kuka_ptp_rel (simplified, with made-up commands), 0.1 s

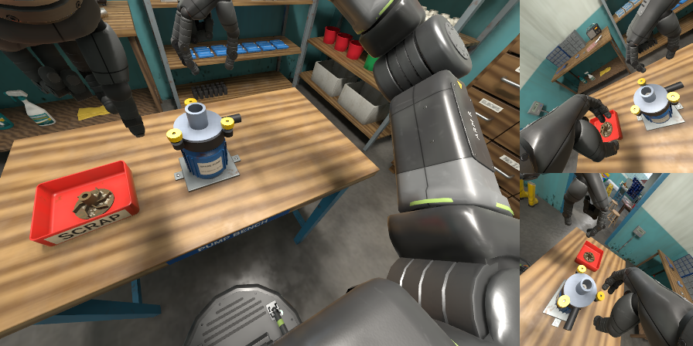R joints 118 37 -75 76 121 -88 -35, 528 -129 1077, 0 0 -100, 12 99 0, 50, tips 14 15 124, 24 79 125, 6 79 126, -10 40 63, -22 40 56. L joints 146 18 -88 109 100 -101 104, 395 16 1093, 1 0 -100, -96 -27 -1, 42, tips 16 -18 124, 24 -76 125, 6 -75 125, -10 -40 66, -22 -39 60. Torso joints 172. Base. Camera 155 -37 1243, 51 -31 -80, -43 -90 8

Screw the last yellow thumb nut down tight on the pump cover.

R: PTP_REL {A1 0.36, A2 0.46, A3 0.23, A4 -0.07, A5 0.27, A6 -0.68, A7 -0.08}
R: GRIP(49.9)
R: SET_ring({ring_x 0.0, ring_y 0.0, ring_z 1.1})
L: PTP_REL {A1 0.01, A2 -0.01, A3 0.00, A4 -0.06, A5 0.00, A6 -0.01, A7 -0.05}
L: GRIP(42.0)
